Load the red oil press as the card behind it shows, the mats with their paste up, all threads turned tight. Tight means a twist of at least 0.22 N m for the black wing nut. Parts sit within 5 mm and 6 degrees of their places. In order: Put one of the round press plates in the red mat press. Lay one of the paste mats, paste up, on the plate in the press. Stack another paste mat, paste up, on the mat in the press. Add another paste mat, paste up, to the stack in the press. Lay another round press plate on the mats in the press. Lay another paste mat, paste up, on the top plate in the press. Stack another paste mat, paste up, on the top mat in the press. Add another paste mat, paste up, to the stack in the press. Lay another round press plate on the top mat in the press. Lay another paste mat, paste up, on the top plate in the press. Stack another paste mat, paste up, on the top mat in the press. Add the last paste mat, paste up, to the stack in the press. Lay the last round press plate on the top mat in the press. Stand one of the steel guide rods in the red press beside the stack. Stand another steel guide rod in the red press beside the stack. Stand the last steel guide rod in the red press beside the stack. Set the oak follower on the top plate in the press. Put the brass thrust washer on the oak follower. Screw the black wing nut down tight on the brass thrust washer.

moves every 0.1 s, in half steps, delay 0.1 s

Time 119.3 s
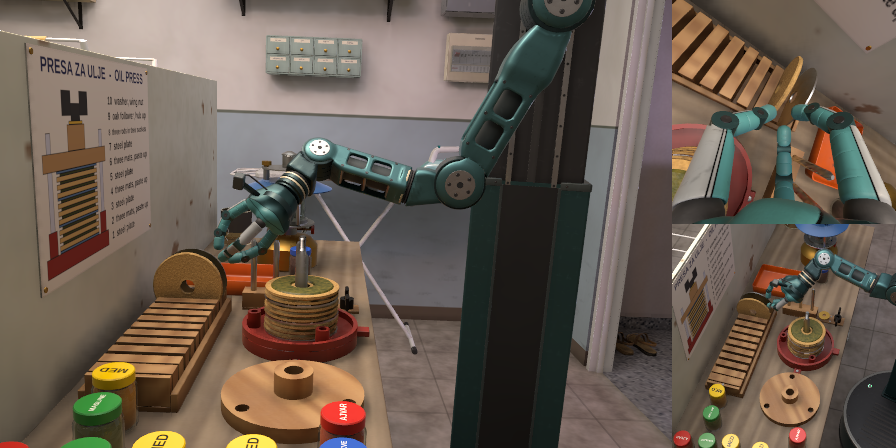C511 R452567505430571501500498600022t500481652i517510652m483510653e558530512

hold
R502500499
hold
R496502498
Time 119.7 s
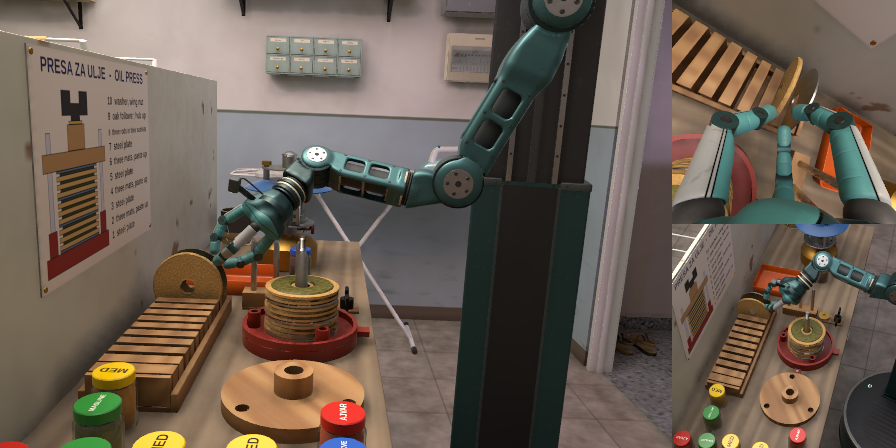C511 R451568505429571501501500600022t500481652i517510652m483510653e558530513

R486510498500498500500
R476518499500496500500t500504500i497498500m504498500
R472524500t500505500i496498500m505497500
R477522500
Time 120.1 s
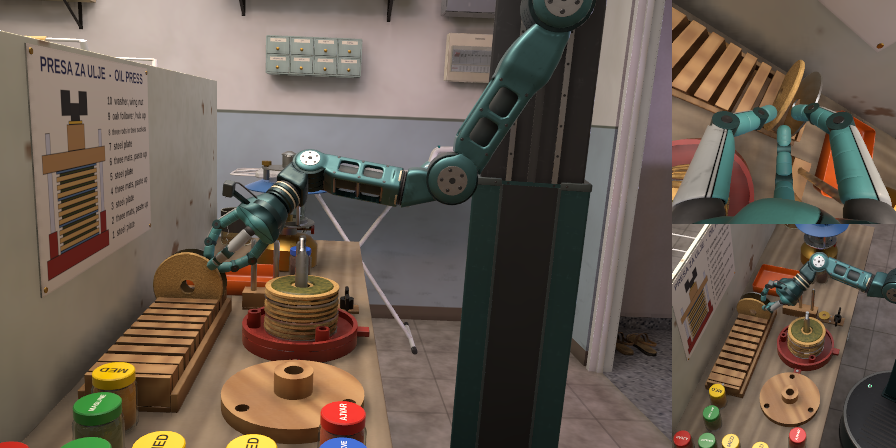C511 R447571505429571500499500600017t500483652i515509652m486508653e553528513

R489514499t500505500i496498500m505497499
Rt500499500i496498500m501500500
Ri496497500
Ri495497499
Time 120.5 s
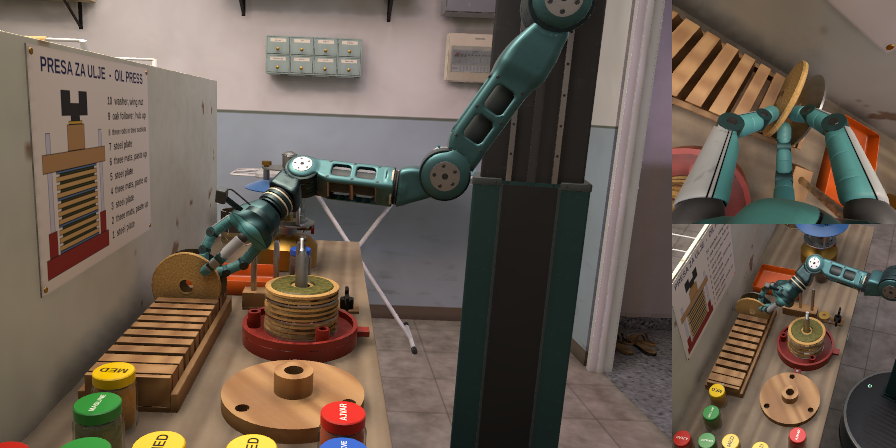C511 R446573505429571500499500600013t500483653i512507653m488507653e552527513

Rt500501499i495497499
Rt500504498i497498498m504498498
Rt500510496i491495495m511494494
R500500500t500515493i485491490m517490490
R500492500t500517492i483490488m517490489
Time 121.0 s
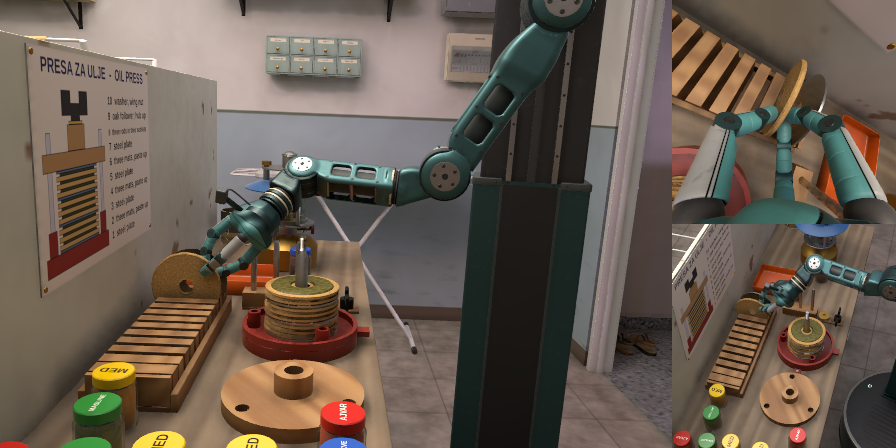C511 R446573505429571500499500600007t500484652i508505652m492505651e552527513

R500472500i485491489m514492491
R500452500503500500500t500517491i487491490m512493492
R500440500t500516492i487491491
R500438497508498501500i488491491m511492492
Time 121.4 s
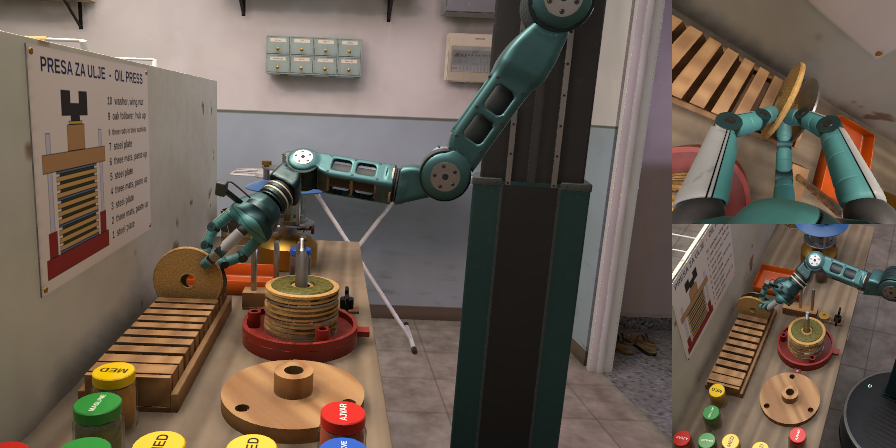C511 R446567505429571500499499600004t500484652i506504651m494504650e552527513

R502450493521494504500i488491491m511492492
R510466487532492505500i488491491m511492492
R521478478537490504500i488490491m511492492
R527480473538490503500i488490491m510492492
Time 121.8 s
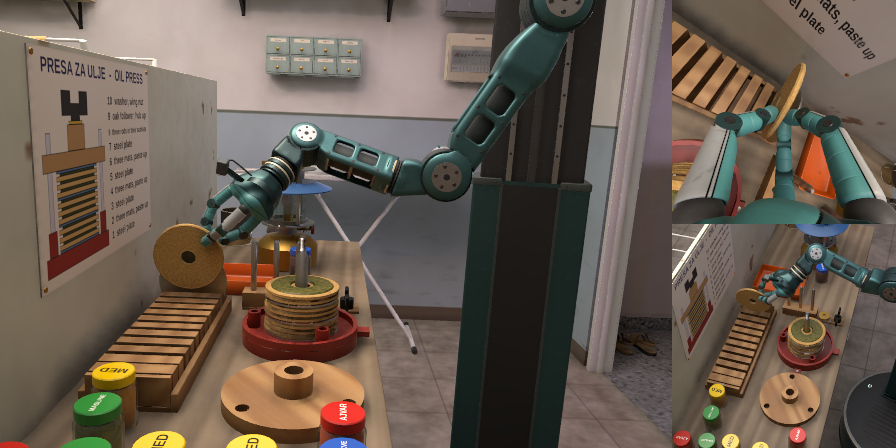C511 R447558503428569508495483598004t500483653i506504651m494504650e553528510

R535480470537490504500t500517491i489490491m510491492
R542482472537490504500i489490491m510491493
R546482474537490504500i489489491m510491493
R548482474537490504500i489489491m510491493
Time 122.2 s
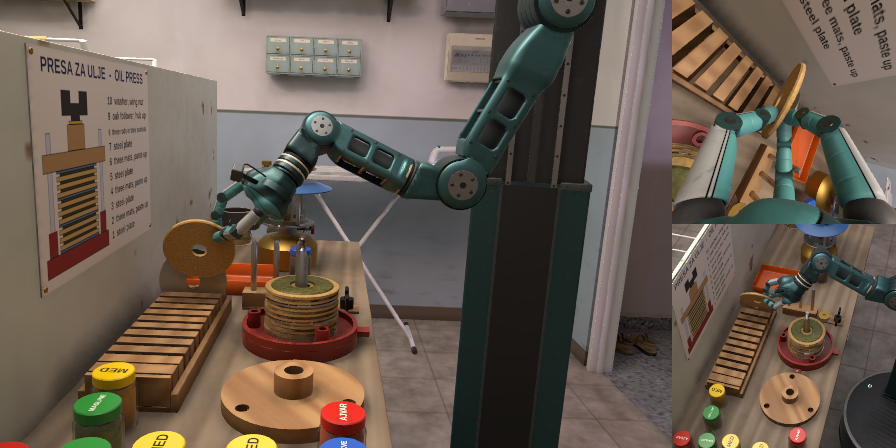C511 R454554498425563520489457590004t500484652i506504651m494504650e559531505

R551484474537492504500i490489491m510491493
R555484476538492503500i490489492m509490493
R555484476535490502500i490488492m509490493
R558484477535490502500i490488492m509490493
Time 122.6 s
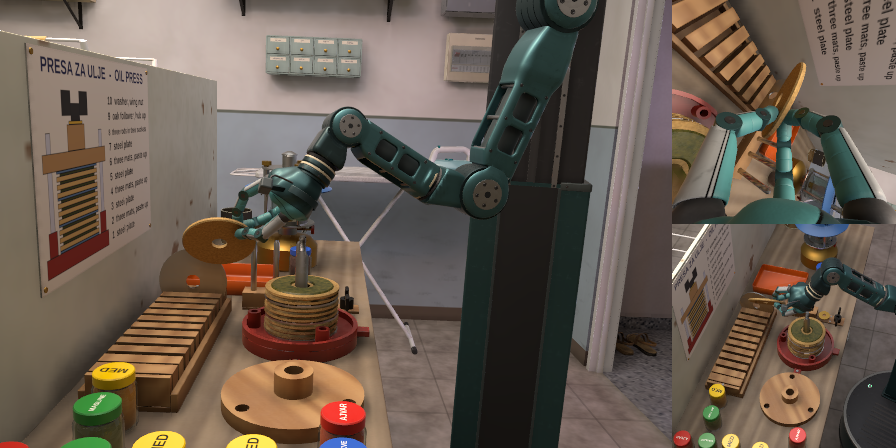C511 R465550493422554531485435575004t500484652i506504651m493504650e568534501

R559486478537490504500i490488492m509490493
R562486478537490504500i490488492m509490493
R563488480537490504500i491488492m508490494
R562490481537490504500t500518491i491488492m508490494
